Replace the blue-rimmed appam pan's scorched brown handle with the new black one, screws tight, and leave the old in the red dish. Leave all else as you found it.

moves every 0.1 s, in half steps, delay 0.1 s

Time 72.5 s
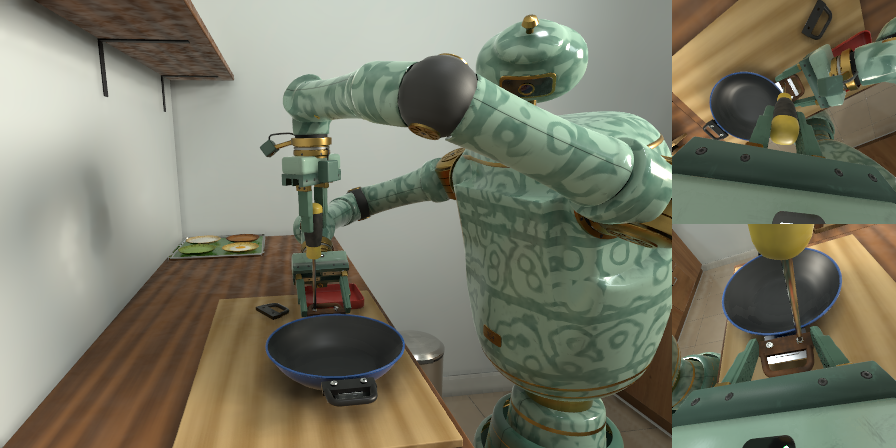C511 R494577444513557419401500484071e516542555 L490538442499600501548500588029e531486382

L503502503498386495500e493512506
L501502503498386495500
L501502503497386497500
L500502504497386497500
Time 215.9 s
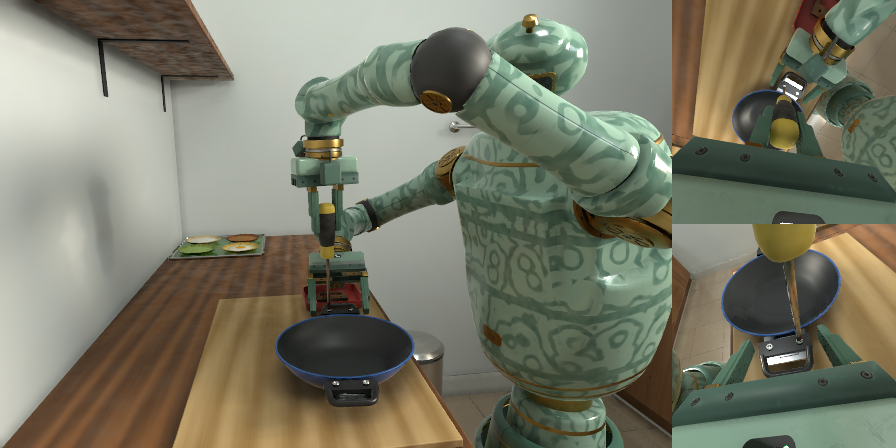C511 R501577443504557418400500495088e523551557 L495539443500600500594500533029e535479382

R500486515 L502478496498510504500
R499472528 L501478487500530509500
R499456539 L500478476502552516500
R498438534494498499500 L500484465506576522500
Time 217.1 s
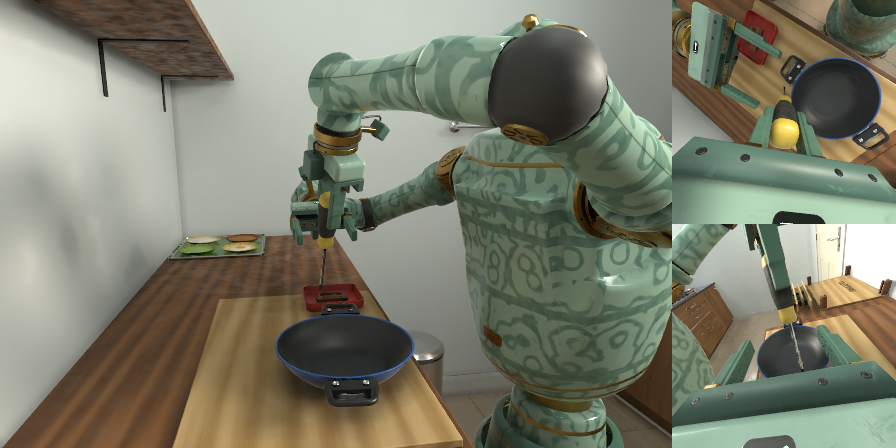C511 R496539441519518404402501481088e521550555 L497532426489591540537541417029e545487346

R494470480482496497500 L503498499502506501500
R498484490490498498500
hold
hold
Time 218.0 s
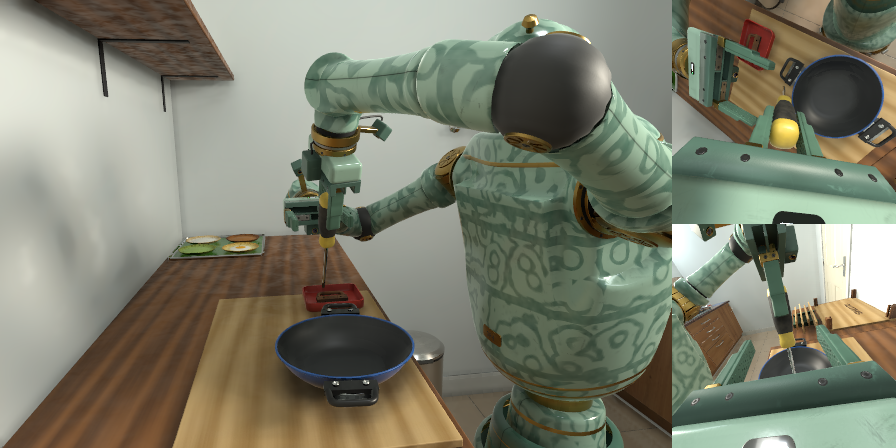C511 R495533437523506403403501477071e518556548 L497532425491591542533542415029e545489345

R510494461
R510496461
R509498465
R507498475
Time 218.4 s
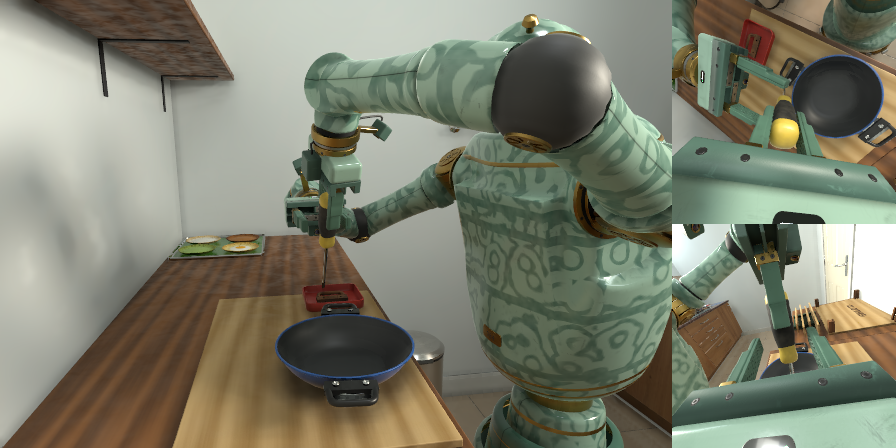C511 R496532429523507403403501477062e515555543 L497532425491591541533542415029e545489345

R505500485
R503500493
hold
hold
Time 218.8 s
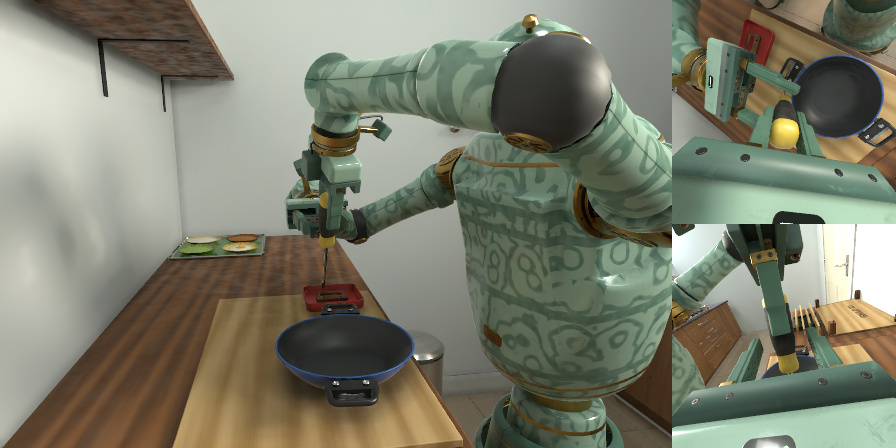C511 R497532426523507403403501477062e513556540 L497532425491591542533542415029e545489345

R502498501500500500460
R502498501500500500460
R502500501500500500460
R502500501500500500468
hold
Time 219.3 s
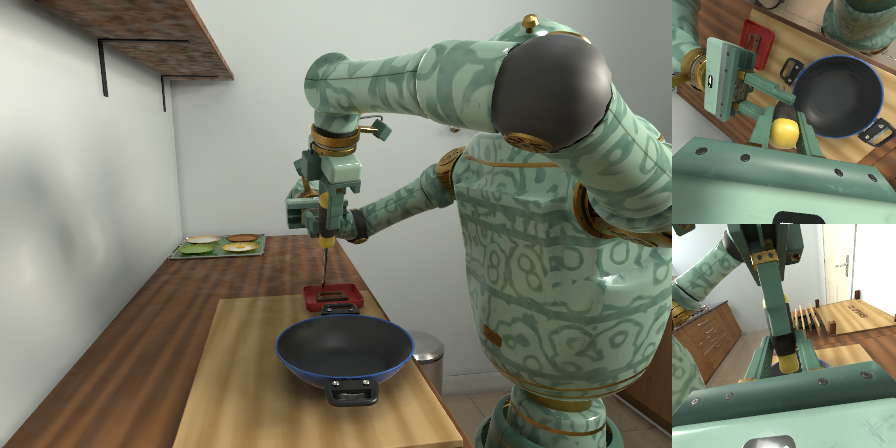C511 R497532426523507403403501477032e513556540 L497532425491591542533542415029e545489345

hold
hold
hold
L502498501500500500533
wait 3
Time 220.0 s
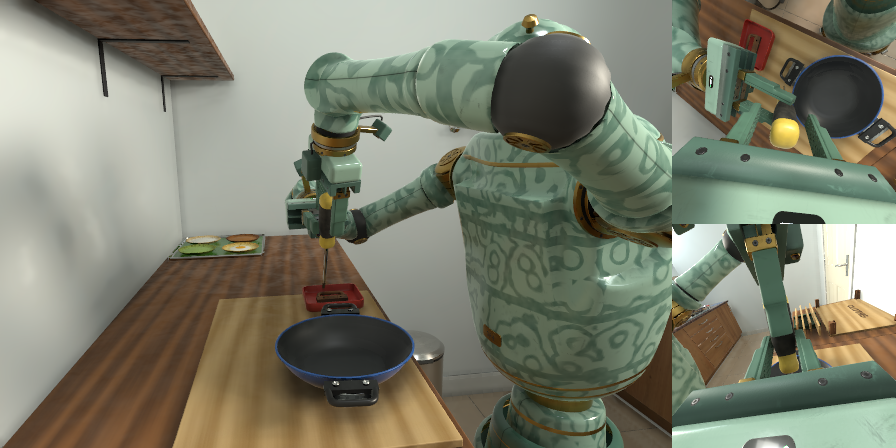C511 R497532426523507403403501477032e513556540 L497532425491591542533542415062e545489345

L502494496
L502488494
L505474489
L506458481
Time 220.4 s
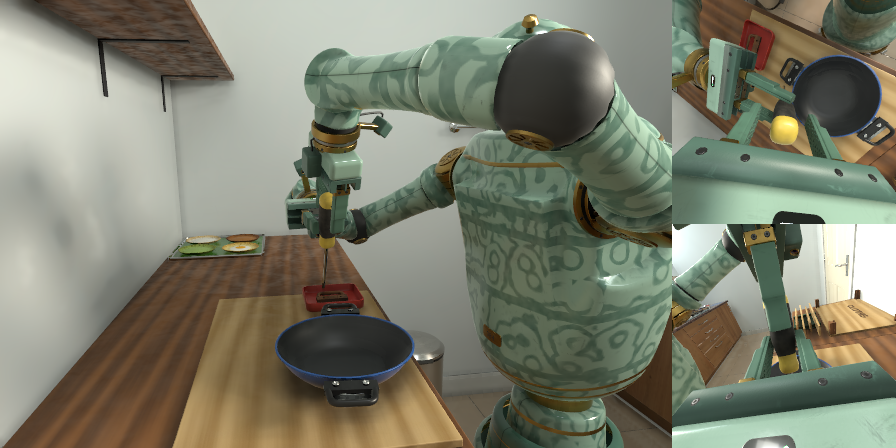C511 R497532426523507403403501477032e513556540 L497530424491591541533542415062e546488344

R500502500 L508448477
R499508502502500501500 L508446477
R486520503510500502500 L506454481
R467536501522502505500 L504470486500502500500
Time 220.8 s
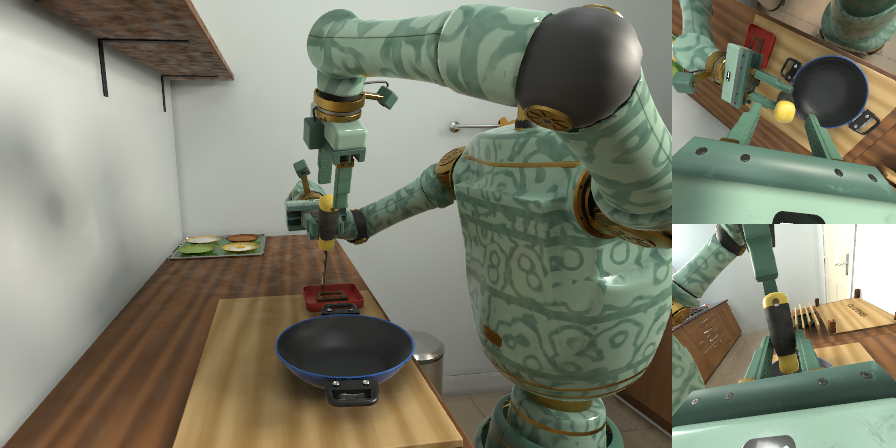C511 R496534426523508403403501477032e514556540 L499519419491590542533542415062e549484343

R445550496536504507500 L501482492
R422560490552504512500
R408564486562504514500
R401564487566506513500
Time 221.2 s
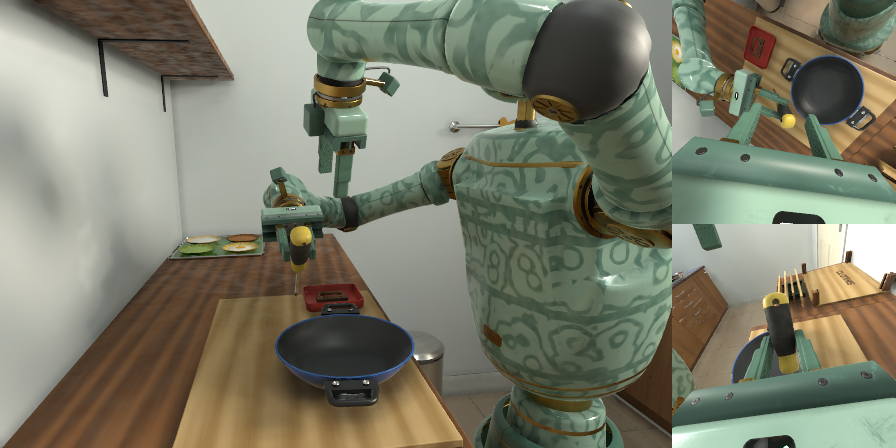C511 R482545424520539410402501479032e507547536 L499516418491590542532542415062e551483343

R398564489568506514500
R399562491568506514500
R409560493562506514500
R426558494552506512500
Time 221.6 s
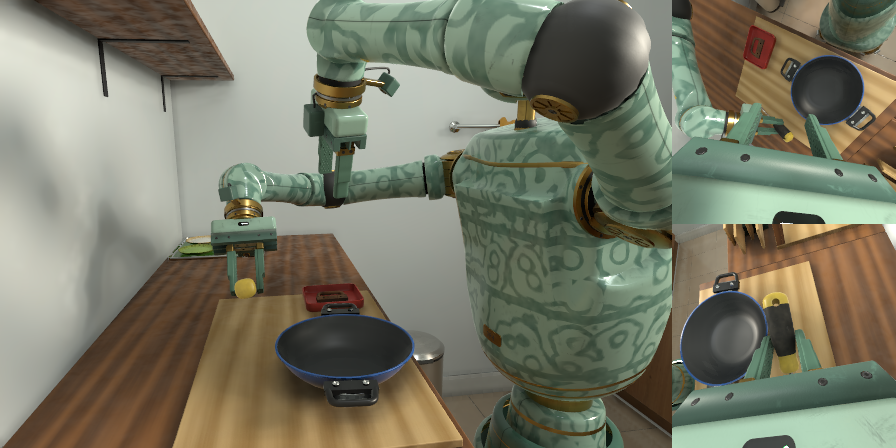C511 R460560422512578439401502484032e497528517 L499516418491591542532542415062e551483343

R450558494535504509500
R474560491519502506500
R491560490507502503500
R500558491
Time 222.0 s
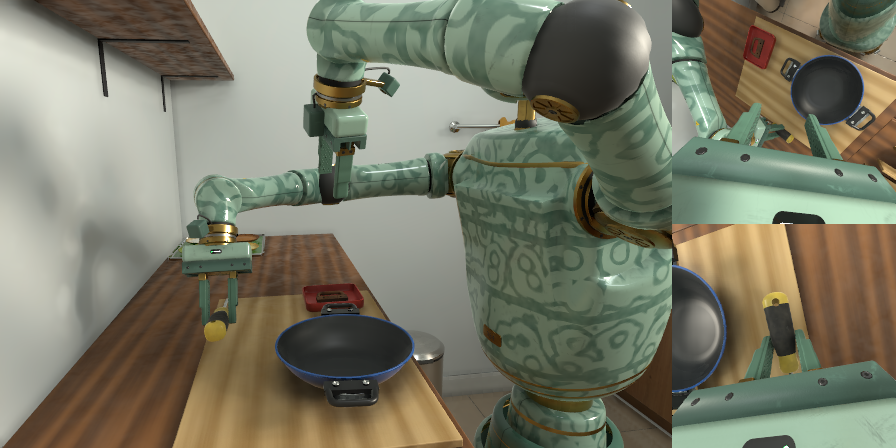C511 R451573420507590458401501487031e497523497 L499516418491590542532542415062e550483343

R502544494
R504530495
R503516497
hold
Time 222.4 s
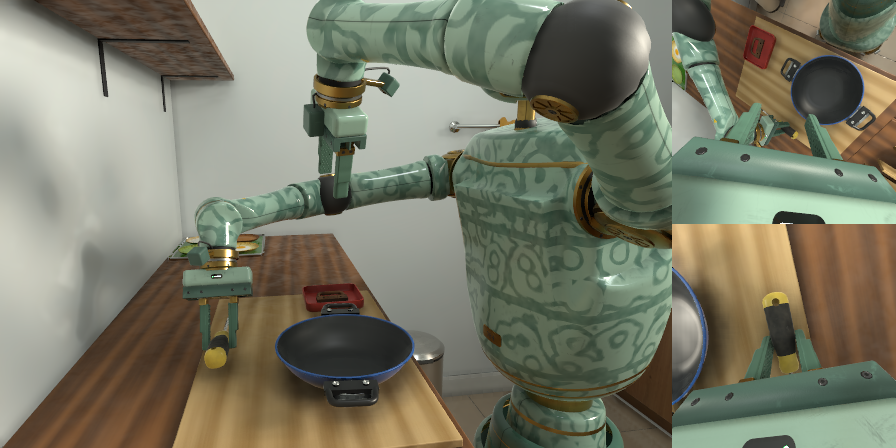C511 R451582419506590458401501487031e498528494 L499516418491590542532542415062e551483343

hold
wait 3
R502502501
R502506501502498501500
R502512501
